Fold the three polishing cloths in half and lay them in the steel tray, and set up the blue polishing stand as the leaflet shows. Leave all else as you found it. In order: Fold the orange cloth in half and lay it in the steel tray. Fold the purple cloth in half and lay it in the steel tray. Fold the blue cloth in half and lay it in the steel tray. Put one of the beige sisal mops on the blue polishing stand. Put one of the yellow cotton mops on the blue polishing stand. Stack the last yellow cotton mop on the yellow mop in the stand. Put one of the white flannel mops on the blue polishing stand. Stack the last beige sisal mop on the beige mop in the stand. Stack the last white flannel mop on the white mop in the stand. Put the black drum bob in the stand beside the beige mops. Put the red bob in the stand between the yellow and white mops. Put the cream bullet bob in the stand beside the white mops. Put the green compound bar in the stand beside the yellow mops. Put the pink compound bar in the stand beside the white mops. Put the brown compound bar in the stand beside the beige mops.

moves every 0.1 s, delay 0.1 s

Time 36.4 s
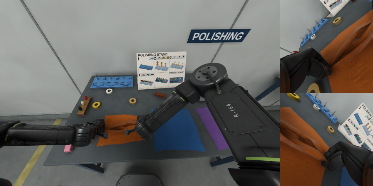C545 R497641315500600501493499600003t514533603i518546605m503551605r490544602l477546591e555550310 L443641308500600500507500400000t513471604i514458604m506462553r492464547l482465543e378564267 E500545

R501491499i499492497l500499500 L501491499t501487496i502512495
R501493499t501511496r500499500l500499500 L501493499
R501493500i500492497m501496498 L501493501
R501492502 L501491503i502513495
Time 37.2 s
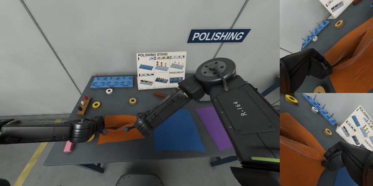C545 R497634317500600501493499600002t513533603i518546605m504550605r490542602l476544591e557545309 L443634310500600500507500400000t514471604i517459605m506462553r492464547l482465543e377562266 E500545

R501483506 L501483509
R501487505 L501487506
L501492504
R501496501
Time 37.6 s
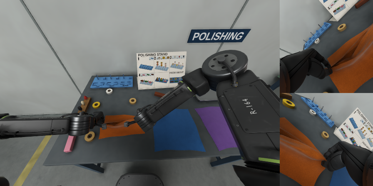C545 R497628319500600501493499600002t513533603i518546605m504550605r490542602l476544591e559539308 L443629314500600500507500400000t514471604i516458605m506462553r492464547l482465543e377558266 E500545

hold
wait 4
L500500498
hold
hold
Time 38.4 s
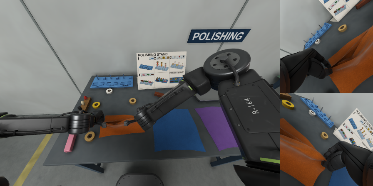C545 R497628320500600501493499600002t513533603i518546605m504550605r490542602l476544591e559539308 L442628314500600500507500400000t514471604i516458605m506462553r492464547l482465543e377558266 E500545

hold
hold
hold
hold
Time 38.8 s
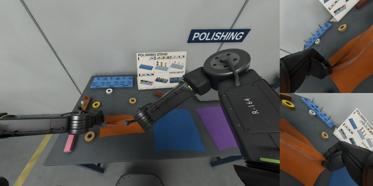C545 R497628320500600501493499600002t513533603i518546605m504550605r490542602l476544591e559539308 L442628314500600500507500400000t514471604i516458605m506462553r492464547l482465543e377558266 E500545

R501493502 L502493502
R501485504 L502485505
R501476508 L502475509
R502469510e508477492 L502469512
R503466512 L503466515
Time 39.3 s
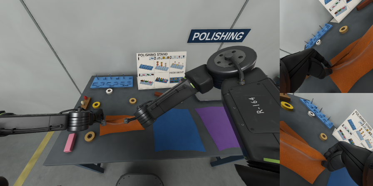C545 R497624321500600501493499600002t513533603i518546605m504550605r490542602l476544591e561536307 L443624316500600500508500400000t514471604i516458605m506462553r492464547l482465543e377556266 E500545

R505465513499500500500 L504465516
R509467515 L509467518
R515471517 L514471520e512481519
R521477519500501500500 L521477522500501500500e516483525
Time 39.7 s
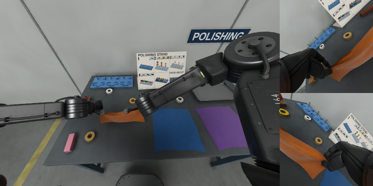C545 R499612326500600500493500600002t513533603i518546605m504550605r490542602l476544591e565528303 L444612322500600500508500400000t514471604i516458605m506462553r492464547l482465543e378552267 E500545

R526483519500502500500 L526482522500502500500
R529488519e524494489 L530488522
R531492518500502500500e525496489 L532491521500502500500
R533494518e525498489 L533494521
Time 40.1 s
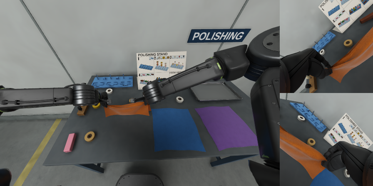C545 R506605333500600500494500600002t513533603i518546605m504550605r490542602l476544591e574524299 L451605330500600500506500400000t514471604i516458605m506462553r492464547l482465543e384546277 E500545

R533495517500502500500e526502489 L533495520501502500500e531485529
R533495517e529510490 L533495521501502500500e532484527
R533495517501502500500e529514491 L532495520
R533495518 L532494521501502500500
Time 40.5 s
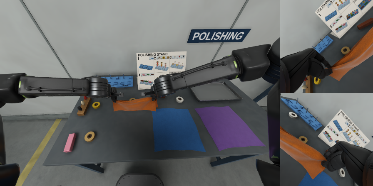C545 R517604339500600500496500600002t513533603i518546605m504550605r490542602l476544591e583524295 L462604337500600500504500400000t514471604i516458605m506462553r492464547l482465543e394542287 E500545

R532495518501502499500e525513490 L532494520
R529496516e523515491 L530495519
R526496514500502500500 L526496516500501500500
R521496511500501500500 L521496513
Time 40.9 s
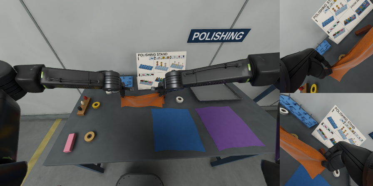C545 R528602346500600500498500600002t513533603i518546605m504550605r490542602l476544591e592529292 L473602345500600500502500400000t514471604i516458605m506462553r492464547l482465543e404540295 E500545

R516498508500501500500 L515497509
R509498504 L509498505501501499500
hold
R501499500
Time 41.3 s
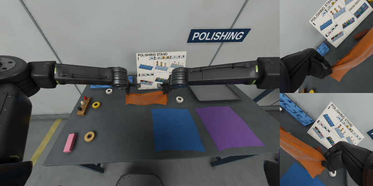C545 R534602350500600500499500600002t513533603i518546605m504550605r490542602l476544591e596531289 L479602349500600500501500400000t514471604i516458605m506462553r492464547l482465543e410540298 E500545

hold
hold
hold
hold
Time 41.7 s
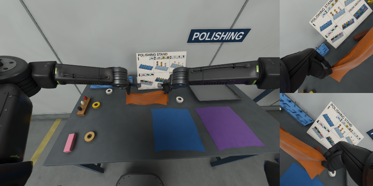C545 R535601350500600500499500600002t513533603i518546605m504550605r490542602l476544591e596531289 L479602349500600500501500400000t514471604i516458605m506462553r492464547l482465543e410540298 E500545

R499499499 L499499499
R498499498 L498499499
hold
hold
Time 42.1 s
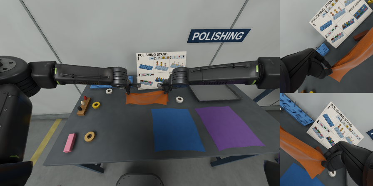C545 R534601350500600500499500600002t513533603i518546605m504550605r490542602l476544591e596531289 L479602349500600500501500400000t514471604i516458605m506462553r492464547l482465543e410540298 E500545

hold
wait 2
E492500
E468500
E435500
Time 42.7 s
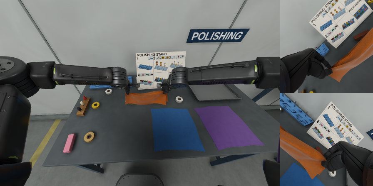C545 R532601350500600500497500600002t513533603i518546605m504550605r490542602l476544591e595531291 L477601349500600500502500400000t514471604i516458605m506462553r492464547l482465543e409540297 E499545

E404500
E385500
E384500
E402501
